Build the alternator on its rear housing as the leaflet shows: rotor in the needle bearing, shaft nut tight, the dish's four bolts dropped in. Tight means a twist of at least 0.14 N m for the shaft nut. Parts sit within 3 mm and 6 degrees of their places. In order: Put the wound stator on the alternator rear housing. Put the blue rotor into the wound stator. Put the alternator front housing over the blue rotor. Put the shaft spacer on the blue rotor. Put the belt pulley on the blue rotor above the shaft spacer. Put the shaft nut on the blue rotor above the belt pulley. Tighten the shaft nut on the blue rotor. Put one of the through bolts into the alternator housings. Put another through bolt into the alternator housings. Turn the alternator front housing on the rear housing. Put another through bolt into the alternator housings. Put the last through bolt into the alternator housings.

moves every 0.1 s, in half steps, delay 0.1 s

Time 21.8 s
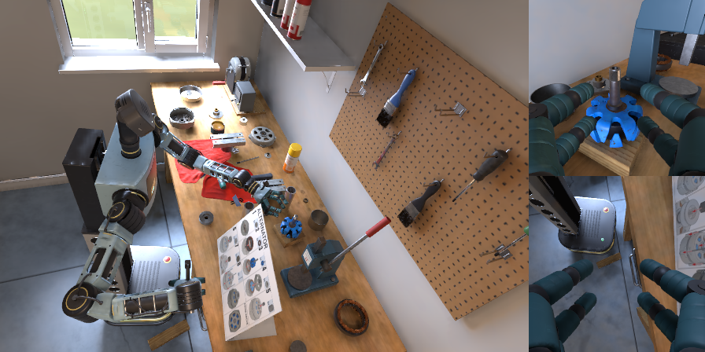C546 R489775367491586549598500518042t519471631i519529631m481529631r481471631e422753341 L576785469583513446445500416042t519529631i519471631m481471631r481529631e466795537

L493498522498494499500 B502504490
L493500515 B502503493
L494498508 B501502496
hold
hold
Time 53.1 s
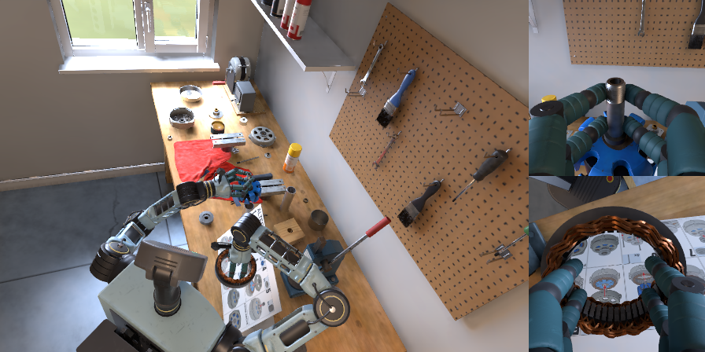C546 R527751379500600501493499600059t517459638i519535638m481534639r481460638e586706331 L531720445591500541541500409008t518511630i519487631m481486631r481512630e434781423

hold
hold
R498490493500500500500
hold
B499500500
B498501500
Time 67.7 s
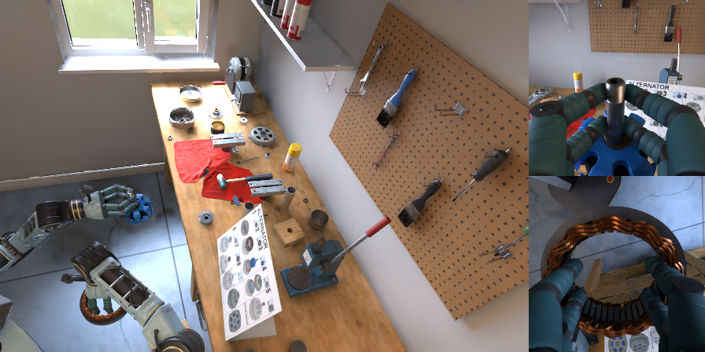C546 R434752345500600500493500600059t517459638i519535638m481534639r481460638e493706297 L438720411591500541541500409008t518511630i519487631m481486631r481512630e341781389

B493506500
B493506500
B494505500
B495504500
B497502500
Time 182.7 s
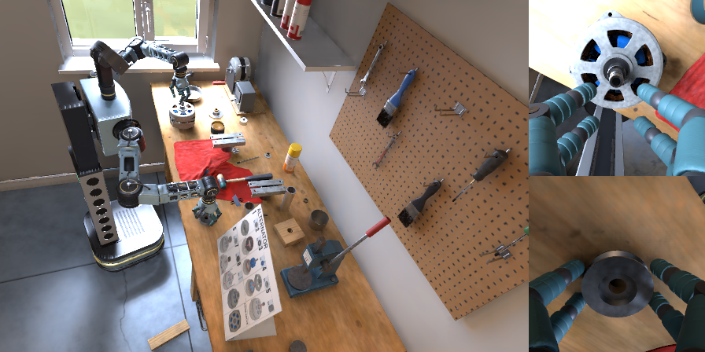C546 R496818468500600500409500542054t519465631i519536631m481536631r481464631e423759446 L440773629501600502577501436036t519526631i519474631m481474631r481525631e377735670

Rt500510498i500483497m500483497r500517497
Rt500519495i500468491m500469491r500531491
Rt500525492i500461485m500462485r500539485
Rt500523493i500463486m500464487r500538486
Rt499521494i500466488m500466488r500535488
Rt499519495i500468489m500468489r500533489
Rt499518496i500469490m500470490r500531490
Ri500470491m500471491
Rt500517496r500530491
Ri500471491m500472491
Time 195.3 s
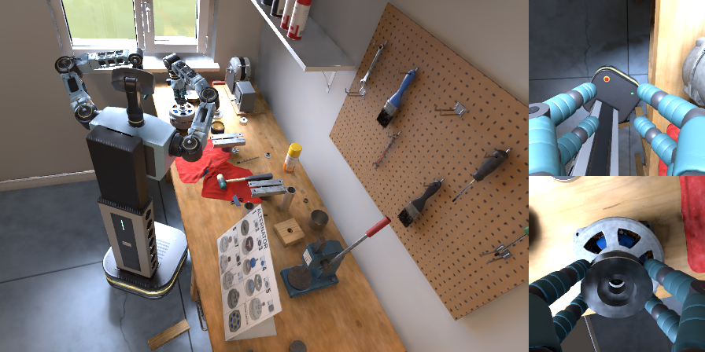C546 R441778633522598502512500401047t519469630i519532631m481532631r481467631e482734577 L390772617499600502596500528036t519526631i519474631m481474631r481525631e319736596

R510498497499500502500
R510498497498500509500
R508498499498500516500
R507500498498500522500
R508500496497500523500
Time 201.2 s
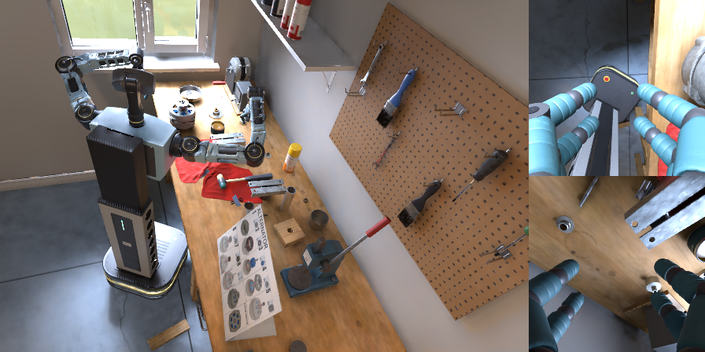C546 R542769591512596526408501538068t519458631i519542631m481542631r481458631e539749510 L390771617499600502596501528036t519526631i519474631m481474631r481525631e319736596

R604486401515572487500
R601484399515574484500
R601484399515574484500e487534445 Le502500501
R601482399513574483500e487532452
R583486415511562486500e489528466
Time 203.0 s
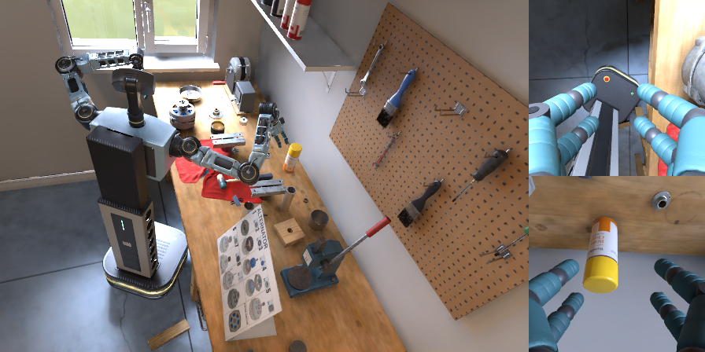C546 R573765563544588521458500591068t519458631i519542631m481542631r481458631e535759490 L390771617499600502596501528036t519526631i519474631m481474631r481525631e319736596

R497498498
R502500491500504500500t500507500i500494500m500494500r500506500
R524500466500518497500t500513500i500488500m500488500r500512500
R552502436500536497500t500513500i500488500m500488500r500512500
R573502412501548496500t500503500i500492500m500493500r500507500
R581502401501556496500t500507499i500489498m500489498r500511498
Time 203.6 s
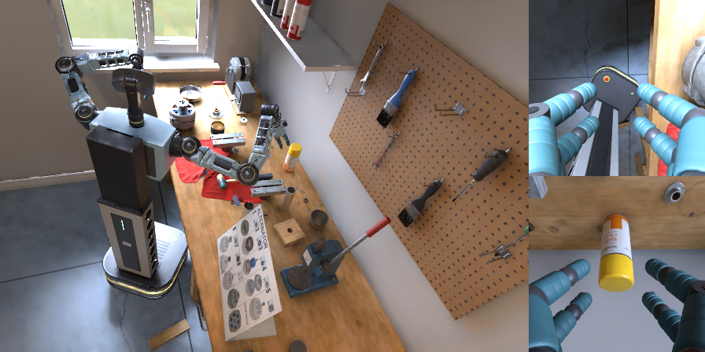C546 R578765557547587515469500595046t519470631i519532631m481532631r481468631e535760488 L390771617499600502596501528036t519526631i519474631m481474631r481525631e319736596

R584504398501558496500t500503500i500496500m500496500r500504500
R584504398500558497500t500509498i500487497m500487497r500513497
R582510404498556499500t500500501i500500501m500500501r500500501e498504499
R581514408500554500500
R580520416500552503500
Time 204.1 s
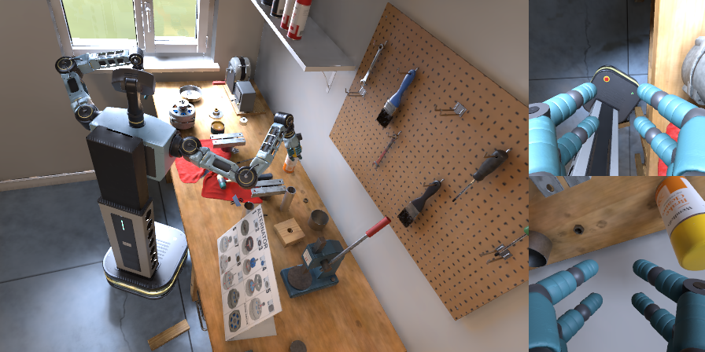C546 R596766537549587497507500600032t519475630i519523630m481523630r481477630e534761485 L390771617499600502596501528036t519526631i519474631m481474631r481525631e319736596

R578526422502550504500
R576530428501548506500
R574536431501546506500
R566544437501540506500
R556556444502536504500
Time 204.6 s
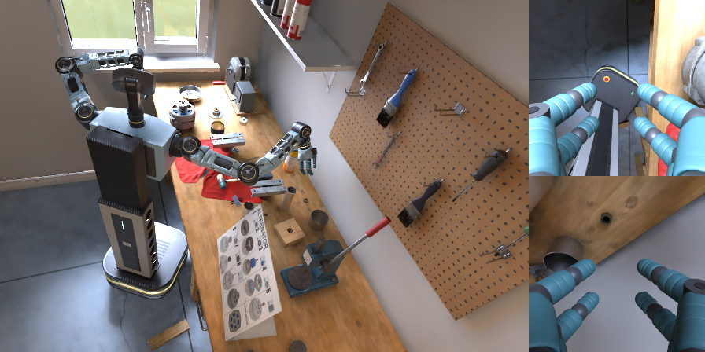C546 R612773521541589482541500591037t519473631i519526631m481527631r481474631e535759489 L390771617499600502596501528036t519526631i519474631m481474631r481525631e319736596

R543566455502528504500
R533572464503520502500
R524576468503516502500
R519574472503512502500
R513554480502508501500
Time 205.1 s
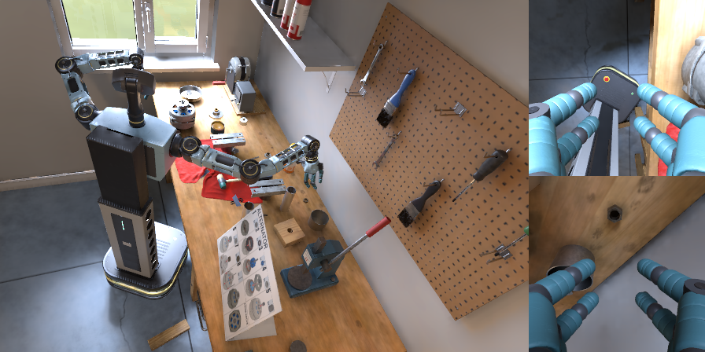C546 R620787513534591476556501583038t519473631i519527631m481527631r481473631e536758492 L390771617499600502596501528036t519526631i519474631m481474631r481525631e319736596

hold
hold
R497500498
hold
hold
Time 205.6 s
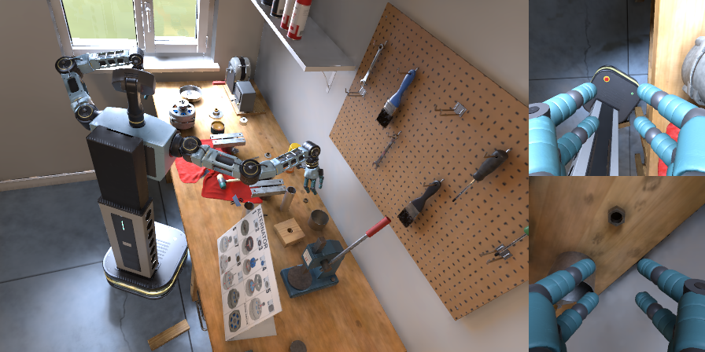C546 R622793511533591476558500581038t519473631i519527631m481527631r481473631e536758491 L390771617499600502596501528036t519526631i519474631m481474631r481525631e319736596

R497528500
R496560502e496512492
R496584502e496516489
R496590502e496516492
R496586499503502500500e496516495
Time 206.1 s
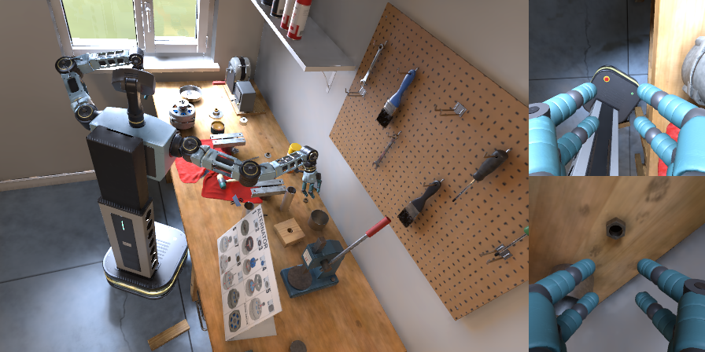C546 R622802512533591476558501581038t519473631i519527631m481527631r481473631e536759490 L390771617499600502596501528036t519526631i519474631m481474631r481525631e319736596

R496576499e500508497
R496558499e500506500
R497540498
R497520498
hold
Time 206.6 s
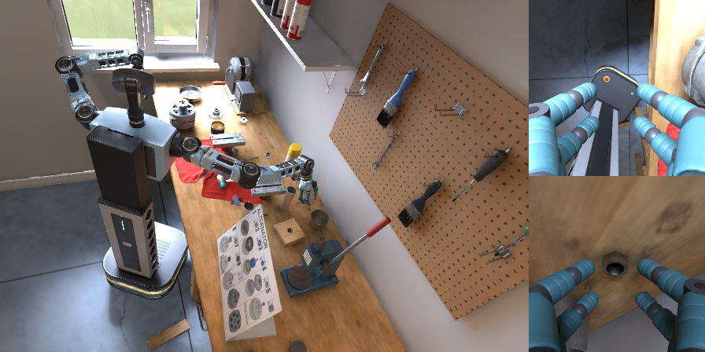C546 R622816512533591476559500581038t519473631i519526631m481527631r481473631e535761490 L390771617499600502596501528036t519526631i519474631m481474631r481525631e319736596

hold
R498506499
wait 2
R502506497
R505504494
R506504492i500501500
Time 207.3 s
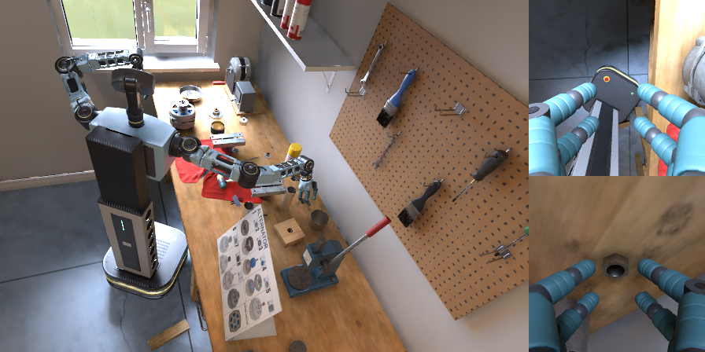C546 R622816512533591477559500581037t518473631i519527631m481527631r481473631e535761490 L390771617499600502596500528036t519526631i519474631m481474631r481525631e320736596

hold
hold
hold
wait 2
Rt500511500i500488500m500488500r500512500
hold
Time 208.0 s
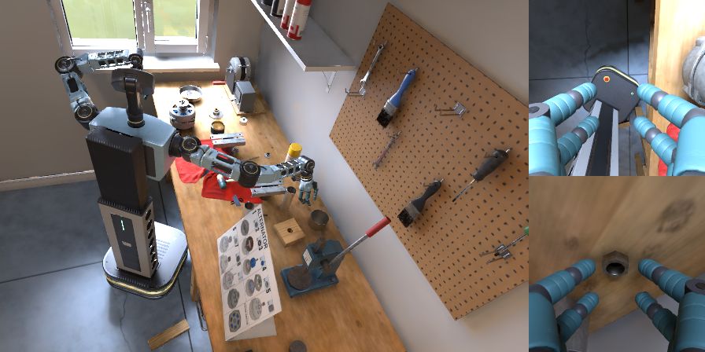C546 R622816511533592476559500581038t519473631i519527631m481527631r481473631e536761491 L390771617499600502596500528036t519526631i519474631m481474631r481525631e319736596

Rt500512500i500488500r500508500
R501506498t500506498i500491497m500491497r500509497
R501506498t500511496i500483493m500484493r500516493
Rt500515494i500477490m500479490r500522490
Rm500484492r500517492
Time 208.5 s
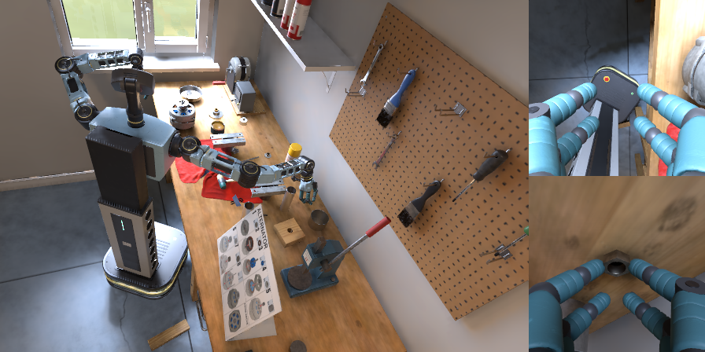C546 R622816511533591477559500581020t519482631i519518631m481511629r481488629e536761490 L390771617499600502596500528036t519526631i519474631m481474631r481525631e320736596

Ri500478491
Rm500489495
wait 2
R500498497
R500490497
R500482497
R498474499t500512495i500481492m500492496r500508496
R497464498t500508498i500488496m500499500r500502500
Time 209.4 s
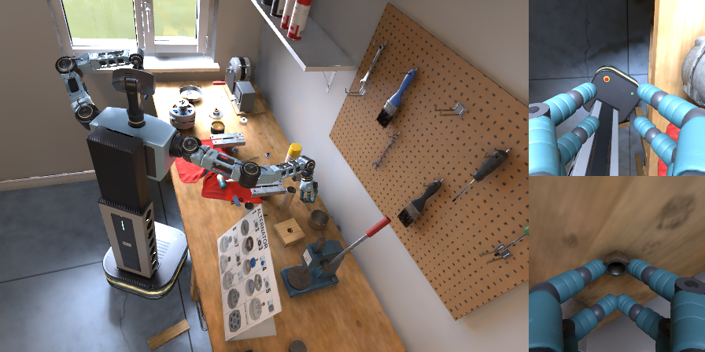C546 R623815511533592477559500581018t519483630i519517631m481505627r481494627e536761490 L390771617499600502596501528036t519526631i519474631m481474631r481525631e319736596

R496462499t500506499i500490497m500501501r500500501
R497470498
hold
Rt500507498m500499499r500501499
hold
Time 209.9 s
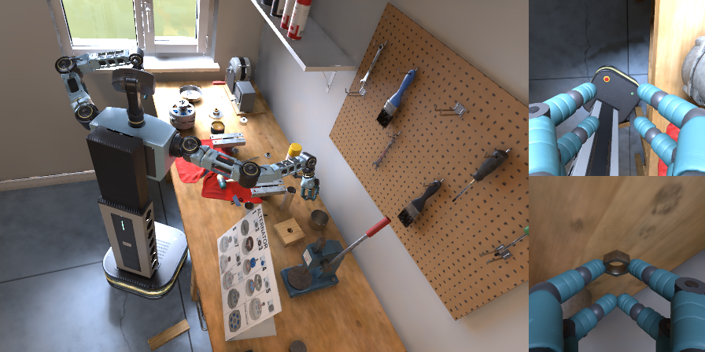C546 R623809511533591477559499581019t519482631i519518631m481507628r481493628e535761490 L390771617499600502596501528036t519526631i519474631m481474631r481525631e319736596

hold
R497468500t500506498i500491497m500501500
R497438500i500490497m500500499
R496412502500498500500m500499500
R492404504498496499500t500508497i500487496m500496499r500503499
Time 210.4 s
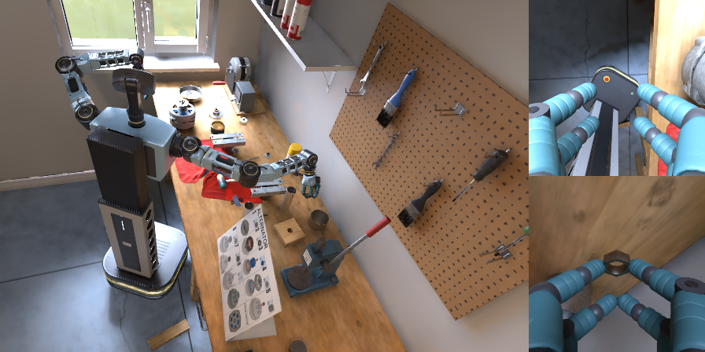C546 R623804511533591477559499581019t519482631i519518631m481508628r481493628e536760490 L390771617499600502596501528036t519526631i519474631m481474631r481525631e319736596

R485398513497490498500t500510497i500485495m500494498r500505498
R476396524497484498500t500511496i500482493m500492497r500508497
R468396538496476495500t500512496i500480492m500491496r500509496
R459398547496470495500t500513495i500479491m500490495r500510495
R449408559496464492500
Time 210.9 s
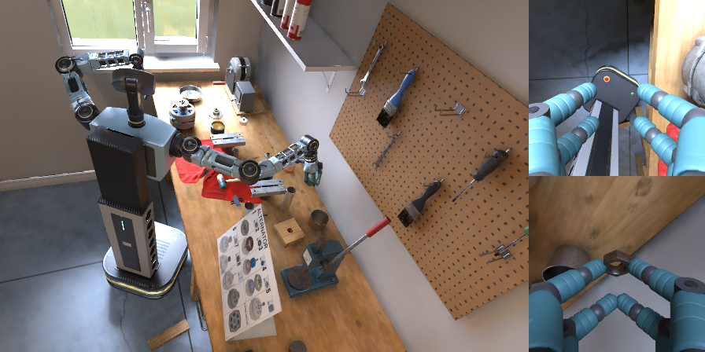C546 R619783516537591479550499587018t519483631i519517631m481506628r481494628e536758491 L390771617499600502596501528036t519526631i519474631m481474631r481525631e319736596

R440422568496458492500i500480491m500491495e496506495
R431440576496456492500t500512496m500492496r500508496e496512492
R428454581498454493500
R425466584498452493500
R423474587498452493500i500481492
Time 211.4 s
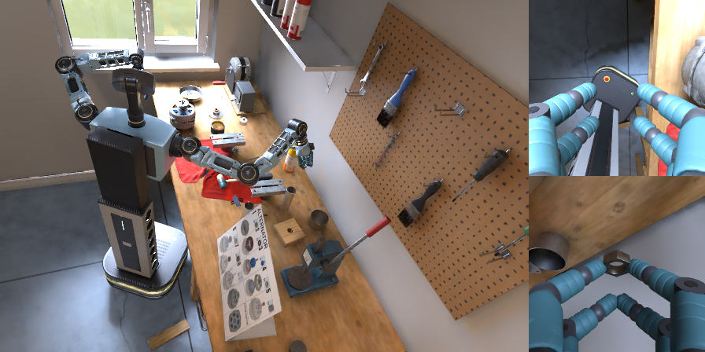C546 R607770531547588490522499597018t519483631i519517631m481506628r481494628e535759489 L390771617499600502596501528036t519526631i519474631m481474631r481525631e319736596

R419482592498452496500
R415488596498452499500
R412494601499450502500
R411500605499450504500
R408504609499450507500
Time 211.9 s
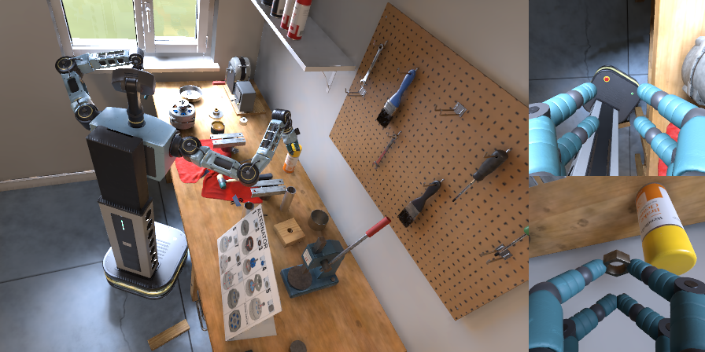C546 R591767550551586505489501599018t519483631i519517631m481506628r481494628e535759488 L390771617499600502596501528036t519526631i519474631m481474631r481525631e319736596

R407506610498452509500
R407506610498452509500
R407506610499452507500
R407506610499452507500
R406506609499452507500
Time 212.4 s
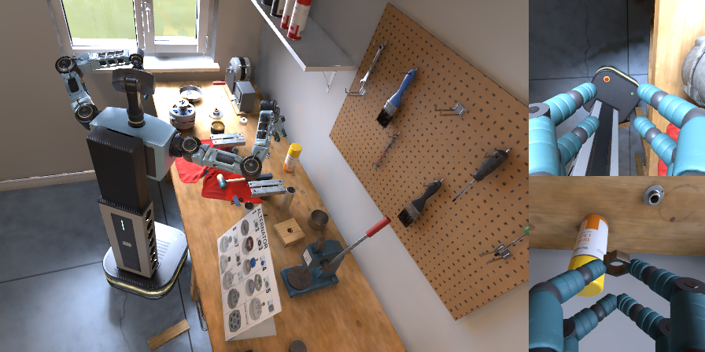C546 R573768573543588519457502590018t519483631i519517631m481506628r481494628e537756495 L390771617499600502596501528036t519526631i519474631m481474631r481525631e319736596

R404504608498452506500
R402504604498452506500
R397504600498454506500
R391502595499456504500e500468566
R384500587500458503500
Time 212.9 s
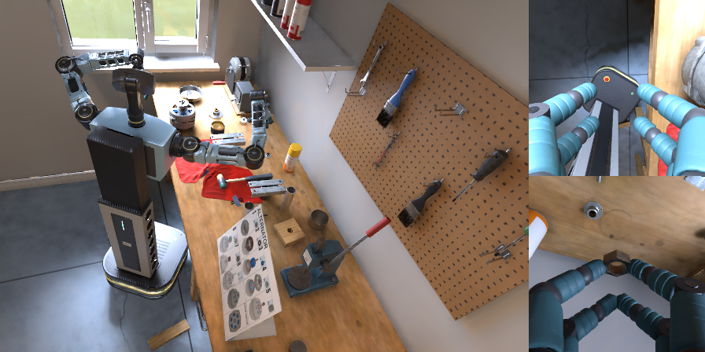C546 R553769595531590529430501572018t519483631i519517631m481506628r481494628e539751508 L390771617499600502596501528036t519526631i519474631m481474631r481525631e319736596

R381498582500460503500
R379498578500460503500
R379500578500462503500
R379500578500462503500
R379500578500462500500e478472581
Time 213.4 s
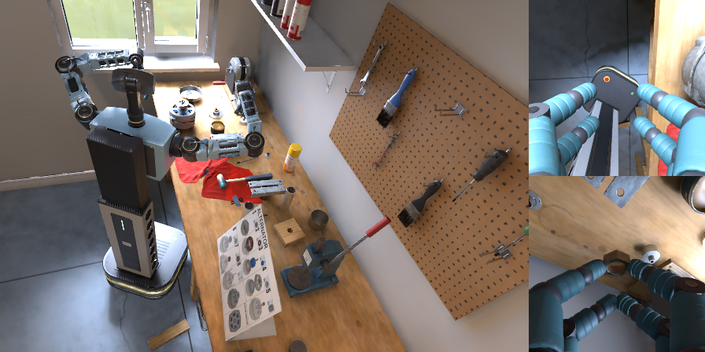C546 R530769612521591536413501550018t519483631i519517631m481506628r481494628e538745521 L390771617499600502596501528036t519526631i519474631m481474631r481525631e319736596

R377500577500460500500e472472582
R377498577502460501500e466472583
R377498574500462503500
R373498569500462503500
R369498558502462501500
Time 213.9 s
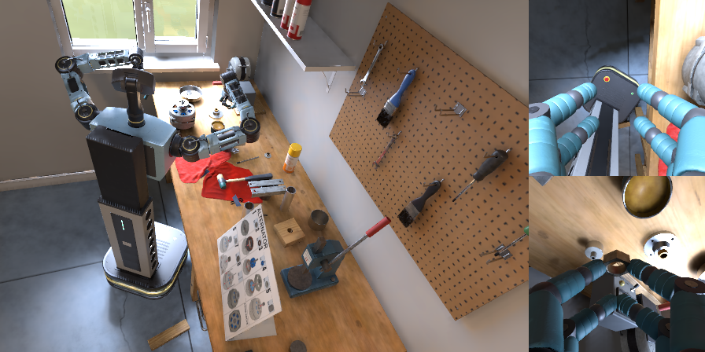C546 R505769629511591539403501525018t519483631i519517631m481506628r481494628e532739538 L390771617499600502596501528036t519526631i519474631m481474631r481525631e319736596

R363500546502462501500
R360500534502462501500e450486568
R358498524502464501500e447482562
R355498517502464501500
R356498513500464500500
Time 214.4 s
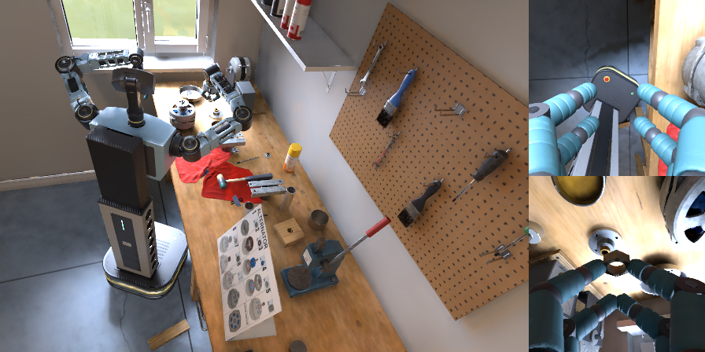C546 R477769637500591541400500500018t519483631i519517631m481506628r481494628e522736553 L390771617499600502596501528036t519526631i519474631m481474631r481525631e319736596

R356498513500464500500
R358498514500464500500
R358498514500464503500e423494557
R366500513500466503500e424494550
R403498508502474501500
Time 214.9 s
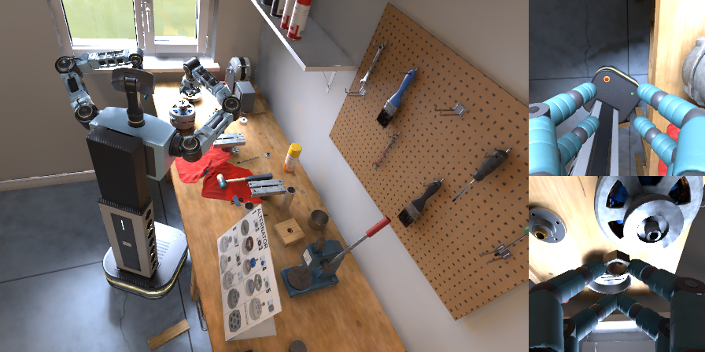C546 R448769641490592539403501475018t519483631i519517631m481506628r481494628e509734566 L390771617499600502596501528036t519526631i519474631m481474631r481525631e319736596

R446498501502486501500
R481498498
Rt500508497i499487495m500498499r500502499
Rt500505499i499492498m500503501r500498501
Ri499492498
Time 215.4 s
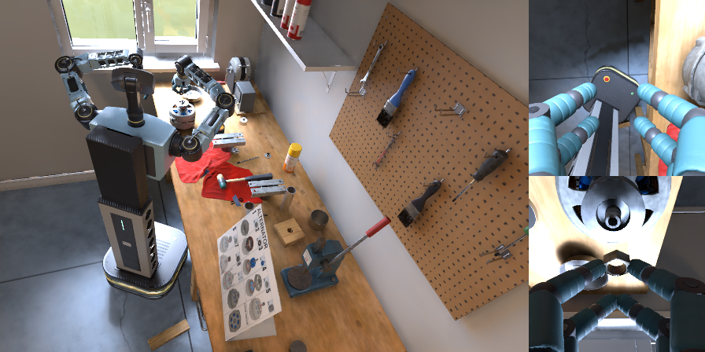C546 R438769642487591538406500467019t519483631i519517631m481506628r481494628e501733570 L390771617499600502596500528036t519526631i519474631m481474631r481525631e319736596

Rt500505498i499491497m500501500
Ri499490497
R502498497
Ri499490496r500501499
Rt500506498i499489496m500499499
R502500497i499489496m500498499r500502499
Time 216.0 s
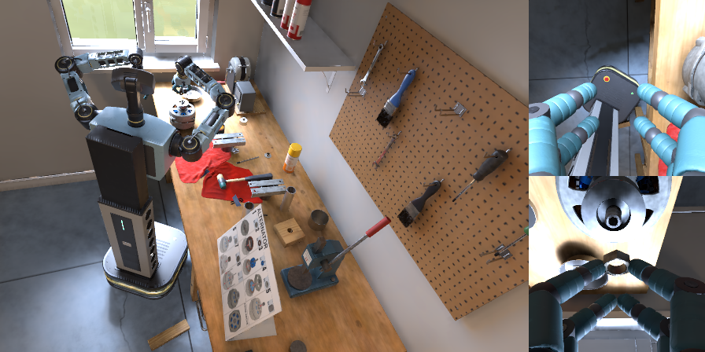C546 R438769642487591538406500467019t519482631i519518631m481508628r481492628e501733570 L390772617499600502596500528036t519526631i519474631m481474631r481525631e319736596

Rt500507498i499490496
Ri499490496
Ri499490496m500499500
R503504490
R510516477
R514526468497500500500
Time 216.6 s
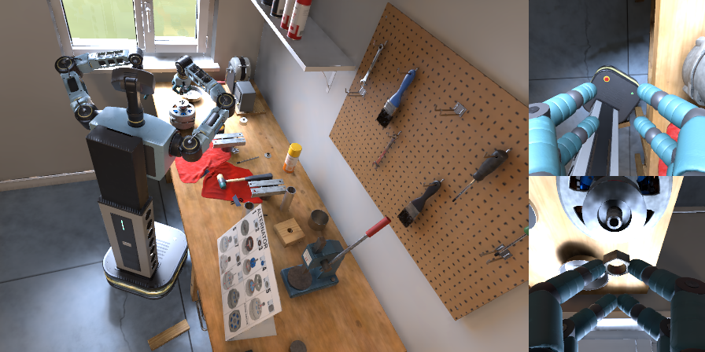C546 R439769641487591538406500467019t519482631i519518631m481507628r481493628e502734570 L390772617499600502596500528036t519526631i519474631m481474631r481525631e319736596

R516532467
R511530473i499489496
R508528483
R503520492498508499500
R502512497498522499500i499489496
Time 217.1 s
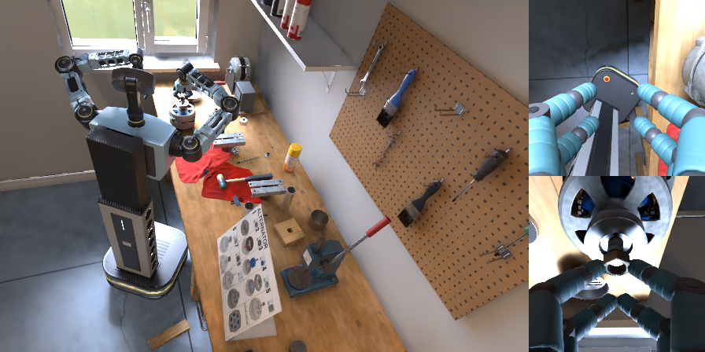C546 R441775636486592538406500467019t519482631i519518631m481507628r481493628e507736568 L390771617499600502596500528036t519526631i519474631m481474631r481525631e319736596

R502504497498534499500i499489496
R505500496500542500500i499489496
R505500496500544500500i499490496
R505500496500546500500i499490496e478482506
R505500496500546500500i499490496
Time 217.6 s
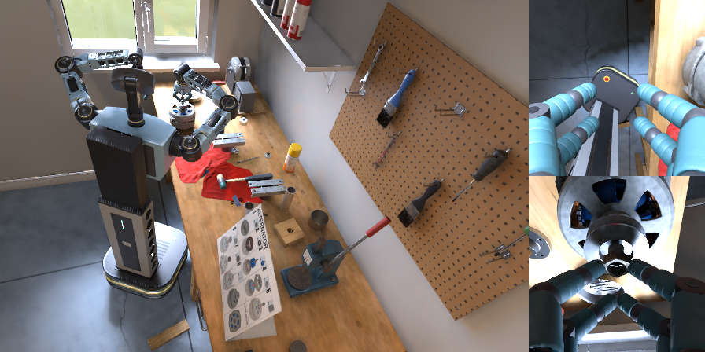C546 R442777636495592539401500488019t518482631i519517631m481507628r481493628e505735569 L390772617499600502596500528036t519526631i519474631m481474631r481525631e319736596

R505500496500546500500t500508498i499487496m500496499r500503499
R505500496500546500500t500510497i499485495m500494498r500505498
R505498496500546500500t500511496i499482493m500492496r500507496
R505498496500546500500t501512495i499480492m500491495r500509495
R505500496500546500500t501513495i499478491m500489494r500511494
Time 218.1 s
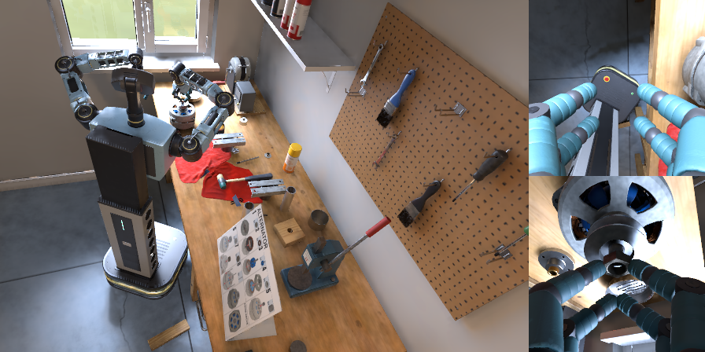C546 R443777636508592538402500521019t518483631i519518631m481506628r481493628e500732570 L390772617499600502596500528036t519526631i519474631m481474631r481525631e319736596

R504500495500546500500t501509497i498485494m500496498r500504498
R505500494500546500500t500505498i498489496m500501500r500500501
R505500494500544500500t500506498i498488496m500499500r500501500
R505500494500544500500t500508497i498486495m500497498r500504498e471490508
R505498494501546498500t500510497i499484494m500494497r500507497
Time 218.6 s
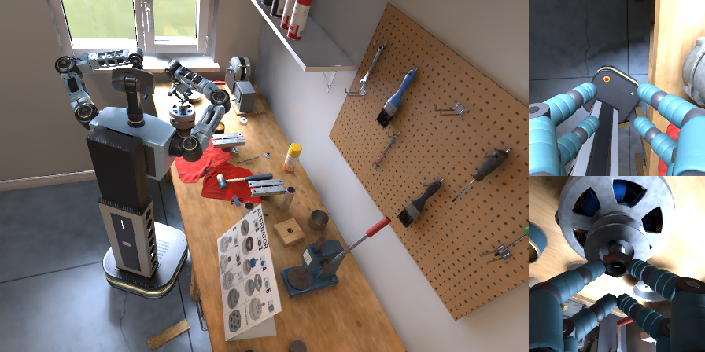C546 R444777636519592533414500551019t519482630i519518631m481507628r481493628e495731572 L390772617499600502596500528036t519526631i519474631m481474631r481525631e319736596

R503498492501546498500t500512496i499481493m500492496r500508496
R503500492501546498500t500513495i499479491m500490495r500510495
R502500494500546500500t500514495i499477490m500488494r500512494
R502500494502546501500i499477490
R503498492502546501500i499477490r500511494
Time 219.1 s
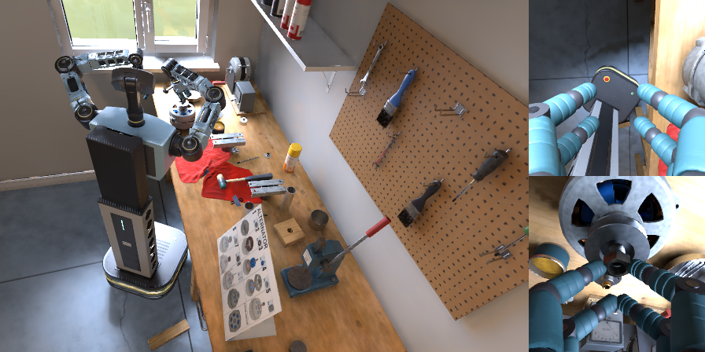C546 R445777635530592525435500576018t519483630i519517631m481506627r481494627e489729573 L390772617499600502596500528036t519526631i519474631m481474631r481525631e319736596

R503498492500544500500i499477490
R503498492500544500500i499477490
R502498494500538500500i498477490
Rt500512495i498479491m500491495r500509495
Rt500508498i498486495m500497499r500503499
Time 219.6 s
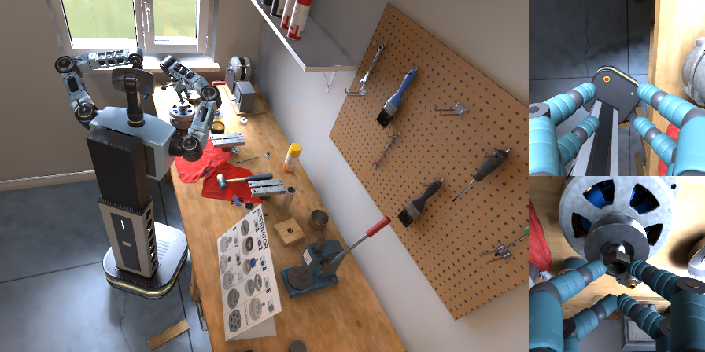C546 R445777634536592515462500593018t518483630i519517631m481506627r481495627e483730575 L390772618499600502596500528036t519526631i519474631m481474631r481525631e319736596

Rt500506498i498490496m500501500r500499500
R501500496i498490496
Ri498490497
Rt500505499i499492498m500499500
Rt500501500i500497499
Rt500499500i500501500m500501500r500499500
Rt500497500i500503500m500503500r500497500
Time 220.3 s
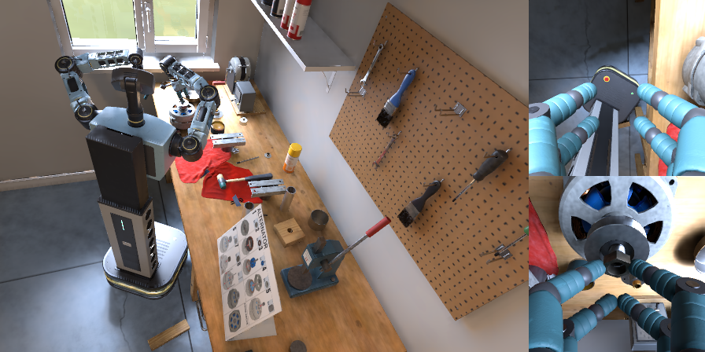C546 R445777634536592513466500594020t518482631i519518631m481507628r481493628e483730575 L390771617499600502596500528036t519526631i519474631m481474631r481525631e319736596

Rt500495500i500505500m500505501r500495501
Rt500491500i500509500m500514502r500486502
R502498497t500494500i500506500m500514502r500486502
Rt500497500i500503500m500513502r500487502
hold
